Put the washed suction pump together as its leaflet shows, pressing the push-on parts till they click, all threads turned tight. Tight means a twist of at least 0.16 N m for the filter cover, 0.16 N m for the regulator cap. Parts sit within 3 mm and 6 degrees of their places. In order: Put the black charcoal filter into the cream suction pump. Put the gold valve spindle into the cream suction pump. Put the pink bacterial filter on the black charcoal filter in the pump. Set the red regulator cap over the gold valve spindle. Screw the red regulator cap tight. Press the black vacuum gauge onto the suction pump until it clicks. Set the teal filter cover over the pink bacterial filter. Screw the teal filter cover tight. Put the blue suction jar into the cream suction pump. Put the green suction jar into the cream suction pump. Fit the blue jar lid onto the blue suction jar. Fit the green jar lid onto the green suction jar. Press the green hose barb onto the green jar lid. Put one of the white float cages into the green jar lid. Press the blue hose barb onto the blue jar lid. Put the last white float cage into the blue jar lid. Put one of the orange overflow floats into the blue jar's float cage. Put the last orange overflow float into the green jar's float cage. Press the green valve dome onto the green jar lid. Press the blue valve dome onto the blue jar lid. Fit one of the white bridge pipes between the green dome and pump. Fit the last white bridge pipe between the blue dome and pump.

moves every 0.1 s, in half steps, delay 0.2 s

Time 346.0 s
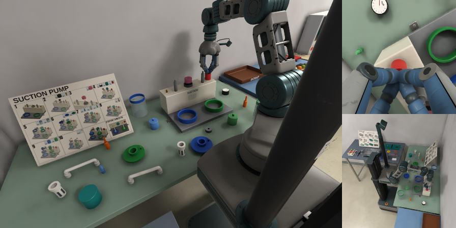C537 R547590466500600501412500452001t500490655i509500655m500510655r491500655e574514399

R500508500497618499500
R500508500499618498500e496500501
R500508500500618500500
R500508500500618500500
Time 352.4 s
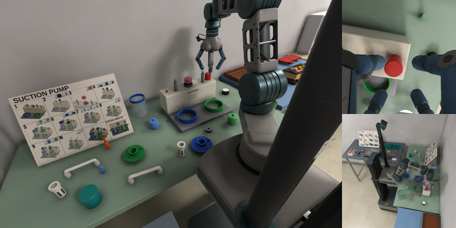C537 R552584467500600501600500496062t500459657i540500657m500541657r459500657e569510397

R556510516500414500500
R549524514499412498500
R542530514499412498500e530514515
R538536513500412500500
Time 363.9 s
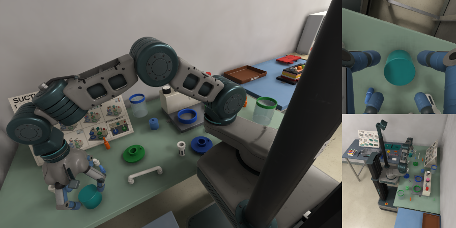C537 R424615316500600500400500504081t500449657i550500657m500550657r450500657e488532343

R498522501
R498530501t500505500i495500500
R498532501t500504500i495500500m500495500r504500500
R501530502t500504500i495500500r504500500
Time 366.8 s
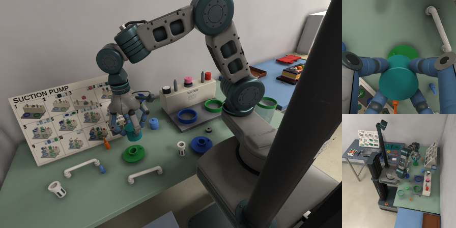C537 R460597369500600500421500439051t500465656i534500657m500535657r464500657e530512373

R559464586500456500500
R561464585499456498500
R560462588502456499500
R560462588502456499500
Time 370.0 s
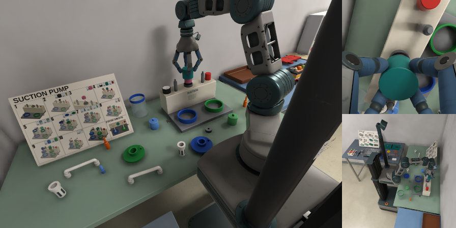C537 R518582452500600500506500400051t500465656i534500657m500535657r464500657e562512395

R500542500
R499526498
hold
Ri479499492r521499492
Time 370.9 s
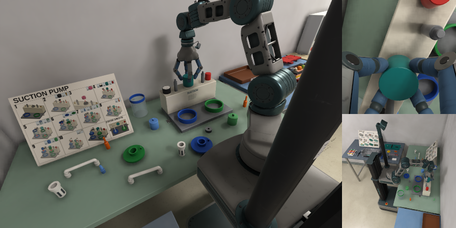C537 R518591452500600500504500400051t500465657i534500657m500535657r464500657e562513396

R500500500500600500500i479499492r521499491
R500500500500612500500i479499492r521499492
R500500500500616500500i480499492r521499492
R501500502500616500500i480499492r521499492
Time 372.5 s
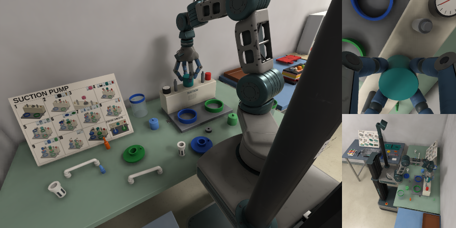C537 R517591452500600500501500600051t500465656i534500657m500535657r464500657e558510394

R503500501500616500500i479498492r521498492
R504500499500616500500i479498492r521498492
R504500499500616500500i479498492r521498492
R502500499500616500500i479498492r521498492
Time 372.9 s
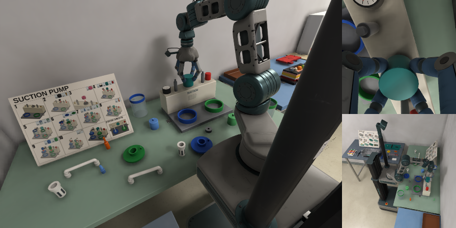C537 R517591452500600500577500564051t500465657i534500657m500535657r464500657e556509393

R502500499500616500500i479498492r521498492e495498497
R502500499500614500500i479498492r521498492
R502500499500606500500i479498492r521498492
R502500499500568500500i479498492r521498492
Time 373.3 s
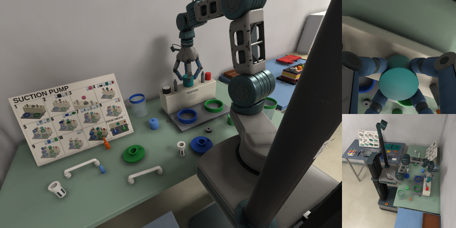C537 R518591452500600500598500482051t500465657i534500657m500535657r464500657e554509392

R502500499500524500500i479498492r521498492
Ri479498492r521498492
Ri479498492r521498492
R502500499500500500500t500509498i484498495m500485495r516498495
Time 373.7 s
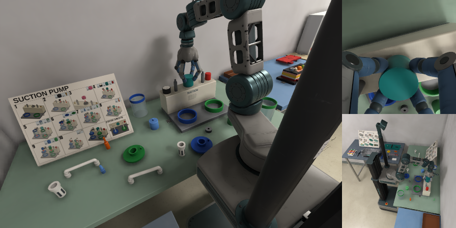C537 R518591452500600500583500444051t500465657i534500657m500535657r464500657e553508391

Rt500503499i495499498m500495498r506499498
R502500499500502500500t500499500i501500500m500501500r499500500
R499500498500500500500t500497500i503500500m500503500r497500500
R499500498500490500500t500496500i505500500m500505500r496500500
R500500500500450500500
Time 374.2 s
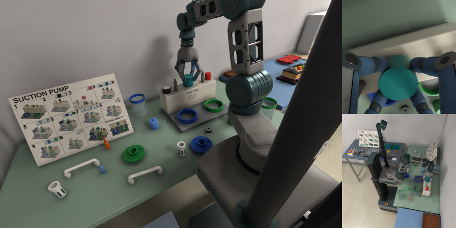C537 R518591452500600500583500444055t500462657i536500657m500537657r462500657e553508391

R500500500500408500500i504500500
R500500500500390500500t500498500i503500500m500502500
R500500500500386500500r499500500
R500500500500384500500t500498500i502500500r499500500
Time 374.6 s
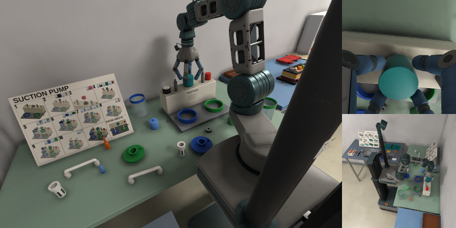C537 R518591452500600500600500497063t500459657i541500657m500541657r459500657e554509392

R500498500500384500500i501500500m500501500r499500500
R500498500500386500500e513506508
R500500500500386500500
R503500501500386500500
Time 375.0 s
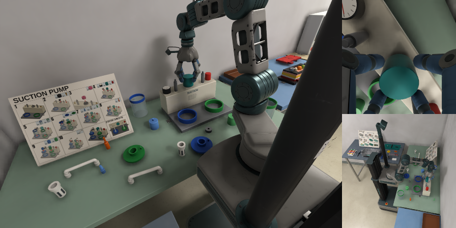C537 R518591452500600500558500581066t500457657i543500657m500542657r458500657e557509393

R500500500500386500500
R500500500500386500500
R500500500500386500500
R500500500500386500500
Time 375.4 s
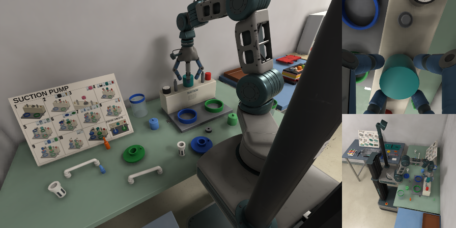C537 R518591452500600500486500599066t500457657i543500657m500542657r458500657e558510394

R500500500499386498500
R500500500499386498500
R500500500500386500500
R500500500500386500500
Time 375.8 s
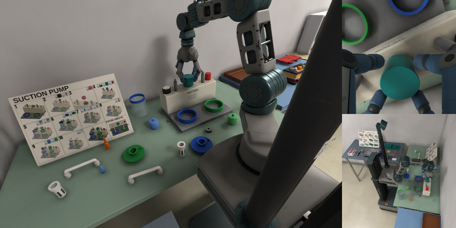C537 R518591452500600500416500554066t500457657i543500657m500542657r458500657e559511395

R500500500500386500500
R498500501500386500500e508508506
R500500500500386500500
R502500499500386500500
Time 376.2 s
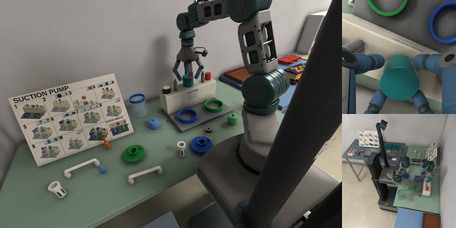C537 R518591452500600500404500471066t500457657i543500657m500542657r458500657e561512395

R500500500500392500500
R497500499500432500500
hold
hold
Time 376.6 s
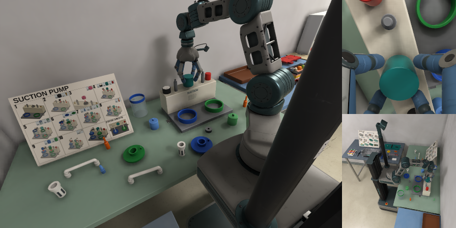C537 R518591452500600500447500415066t500457657i543500657m500542657r458500657e561513396

hold
R501500502500500500500
Rt500505500i494500500m500495500r505500500
R500500500500502500500t500511500i488500500m500489500r511500500
R500500500500504500500t500511500r511500500
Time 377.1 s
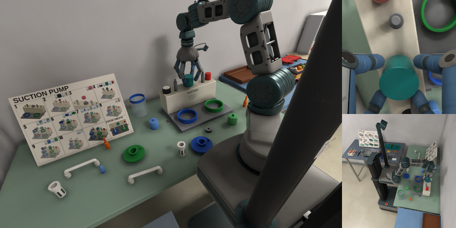C537 R518591452500600500448500414064t500458657i542500657m500542657r459500657e561513396

R500500500500504500500t500501500i497500499m500498500r502500500
R500500500500506500500t500504498i490500496m500491497r509500497
R500500500500512500500t500510496i482500493m500482493r518500493
R500500500500522500500t500512495i480500492m500480492r521500492
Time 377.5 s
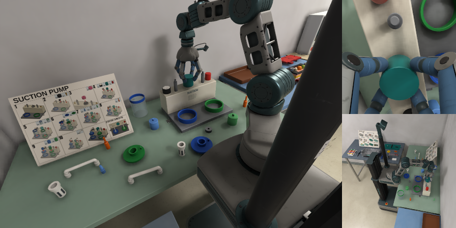C537 R518591452500600500444500417052t500465657i535500657m500536657r464500657e561513396

R500500500500556500500r520500492
R500500500500594500500
R500498500500610500500
R500498500500612500500
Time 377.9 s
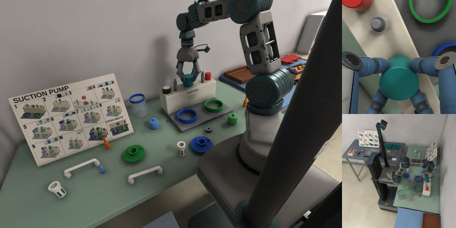C537 R518591452500600500416500446051t500465656i535500657m500536657r465500657e561512395

R500498500500612500500e500500500
R500498500500612500500
R500498500500612500500
R501498502499612498500
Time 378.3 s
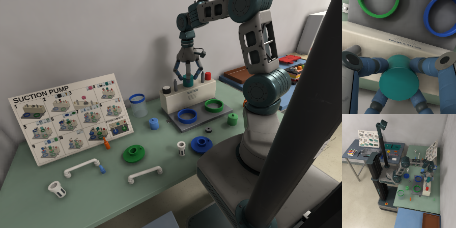C537 R518591452500600500404500526051t500465656i535500657m500536657r465500657e560512395

R501498502500612500500
R501498502500612500500
R503498501500612500500
R503498501500612500500
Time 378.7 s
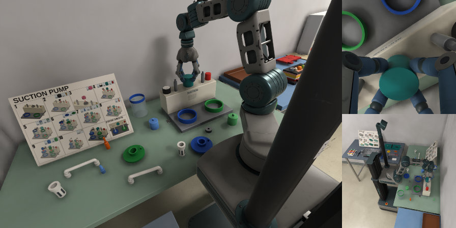C537 R518591452500600500456500590051t500465656i535500657m500536657r465500657e559510394

R503498501500612500500
R503498501500614500500e497500499
R503498501500614500500
R503498501500612500500
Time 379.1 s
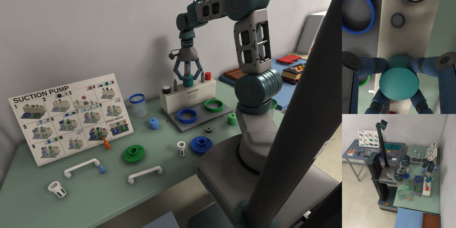C537 R517592452500600500548500588051t500465656i535500657m500535657r465500657e557510394

R502498499500612500500
R502498499500612500500
R503498501500612500500
R503498501500612500500
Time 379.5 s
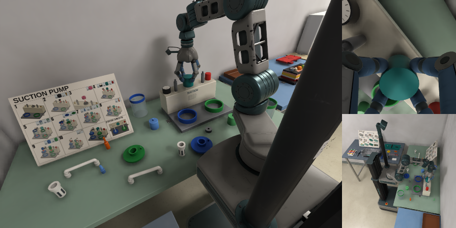C537 R517592452500600500597500523051t500465656i535500657m500535657r465500657e555509392

R502498499500612500500e495498497
R502498499500604500500
R502498499500566500500
R502498499500524500500
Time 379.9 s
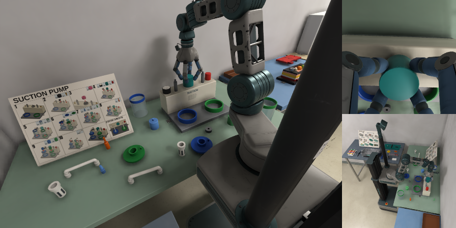C537 R518592452500600500586500448051t500465656i535500657m500535657r465500657e554509392

hold
hold
R502498499500500500500t500505499i490500497m500490497r510500497
R502498499500502500500t500499500i499500500m500499500r499500500
Rt500498500i502500500m500502500r498500500
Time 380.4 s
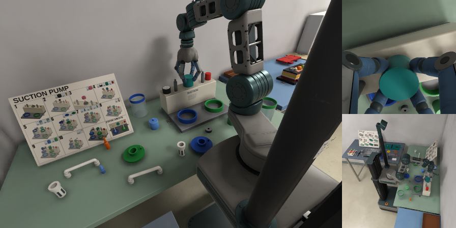C537 R518592452500600500583500444051t500465656i535500657m500536657r464500657e553508392

R502498499500490500500t500496500i504500500m500504500r496500500
R502498499500450500500i504500500m500504500
R500500500500408500500t500498500r497500500
R500500500500388500500t500498500i503500500m500502500r497500500
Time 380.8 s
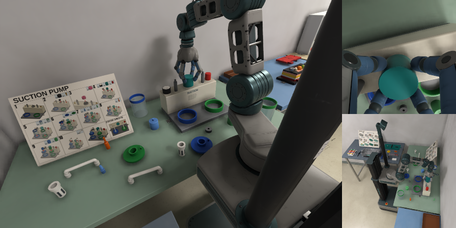C537 R518591452500600500590500457059t500461657i539500657m500539657r460500657e554508392

R500500500500386500500i503500500m500502500
R500500500500386500500t500498500
R500500500500386500500
R498500501500386500500t500499501m500501500
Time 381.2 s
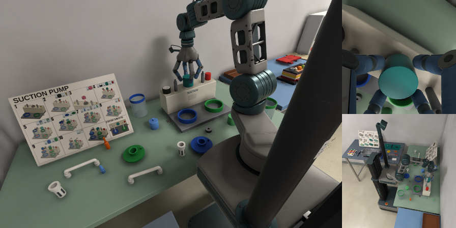C537 R518591452500600500587500549064t500458657i542500657m500542657r458500657e556509393

R500500500500386500500e513506508
R500500500498384501500
R502500499498384501500
R499500498500386500500
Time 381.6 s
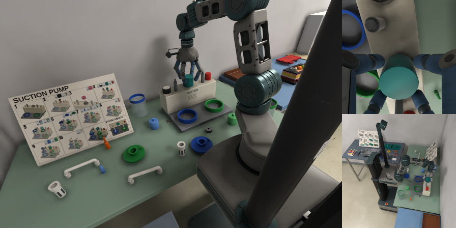C537 R518591452500600500529500596066t500457658i543500657m500542657r458500657e558510394

R497500499500386500500
R500500500500386500500
R501500502500386500500
R501500502500386500500
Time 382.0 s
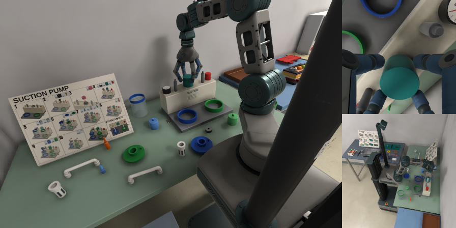C537 R518591452500600500446500584066t500457658i543500657m500543657r458500657e559511394

R500500500500386500500
R500500500500386500500
R499498498500386500500
R500500500500386500500
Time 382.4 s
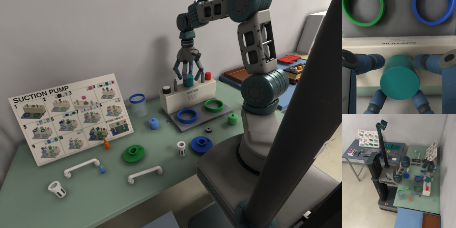C537 R518591452500600500401500514066t500457658i543500657m500543657r458500657e560511395

R500500500500386500500
R500500500500386500500e508508504
R500500500500394500500
R502500499500434500500
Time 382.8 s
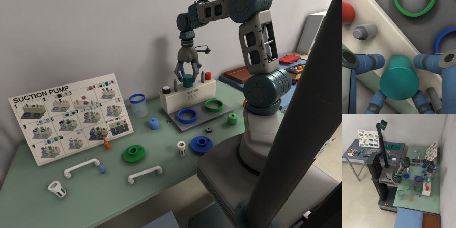C537 R518591452500600500425500434066t500457658i543500657m500543657r458500657e561512396

R500500500500476500500
hold
hold
hold
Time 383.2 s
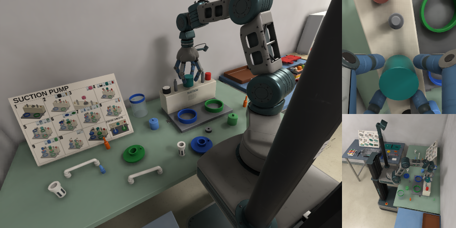C537 R518591452500600500448500414066t500457658i543500657m500543657r458500657e561513396

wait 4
Rt500512500i488500500m500489500r512500500
R502500499500502500500
R502500499500506500500t500501499i496500500m500496500r504500500
R502500499500508500500t500503498i496500498m500494498r506500497
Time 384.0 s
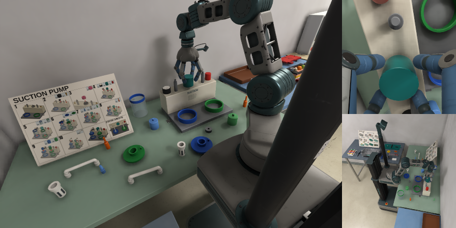C537 R518591452500600500448500415055t500464658i537500658m500538657r462500658e561513396

R500500500500510500500t500509496i488500495m500486495r515500494
R500500500500522500500t500514495i481500492m500479492r522500491
R500498500500558500500
R500498500500592500500
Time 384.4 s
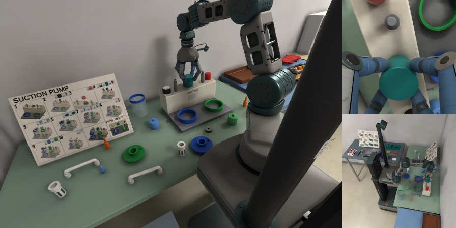C537 R518592452500600500442500419052t500465657i535500657m500536657r463500657e561513396

R500498500502608499500
R500498500502612499500
R501498502500614500500
R503498501500612500500e499500503
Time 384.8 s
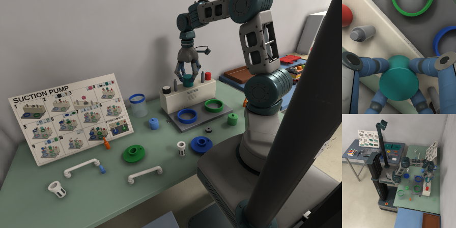C537 R518592451500600500403500474051t500466656i534500657m500536657r464500657e560512395

R503498501500612500500
R503498501500612500500
R503498501500614500500
R503498501500614500500
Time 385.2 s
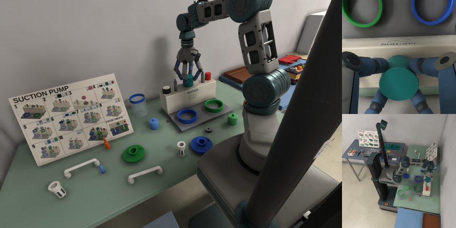C537 R518592451500600500416500555051t500466656i534500657m500536657r464500657e560511395

R503498501500612500500
R503498501500612500500
R504498501500612500500
R504498501500612500500
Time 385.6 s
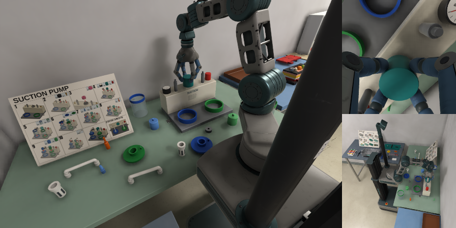C537 R517592451500600500486500599051t500466656i534500657m500536657r464500657e558510394

R504498501500614500500e498500501
R504498501500614500500
R504498501500612500500t500511496m499480492
R504498499498612501500
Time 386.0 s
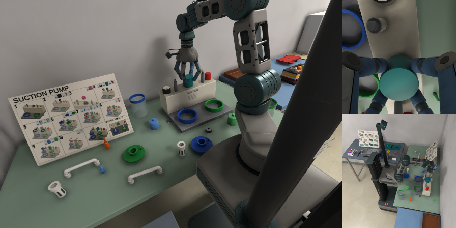C537 R517592452500600501565500576051t500465657i534500657m500536657r464500657e557510393

R504498499498612501500m499481492
R504498499500612500500t500512496m499481492
R504498499499612498500m499481492
R504498499499604498500m499481492
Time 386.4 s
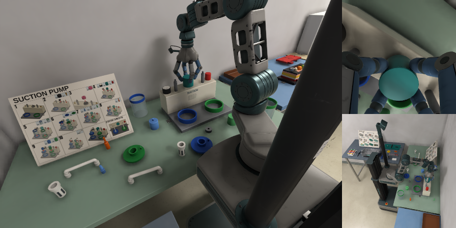C537 R517592452500600500600500502051t500465657i534500657m500535657r464500657e555509392

R504498499500566500500m499481492
R503498497500524500500m498481492
Rm498481492
Rm498481492
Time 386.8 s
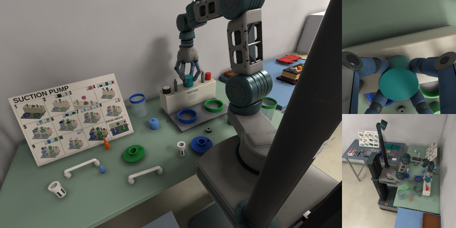C537 R518592452500600500583500444051t500465657i534500657m500535657r464500657e553508391

Rt500509497i487500495m499485495r516500495
R504496499500500500500t500503499i495500498m500495498r505500498
R504496499500502500500t500499500i501500500m500501500r499500500
Rt500497500i503500500m500503500r497500500
R501498497499490498500t500495500i505500500m500505500r496500500
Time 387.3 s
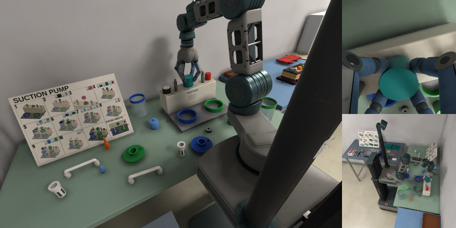C537 R518592452500600500583501444052t500464657i535500657m500536657r463500657e553508391

R501500497499448498500t500497500m500504500
R500500500500406500500m500502500e516504510
R500500500498388501500t500499500i503500500m500501500
R502500499498386501500t500498500m500502500r499500500
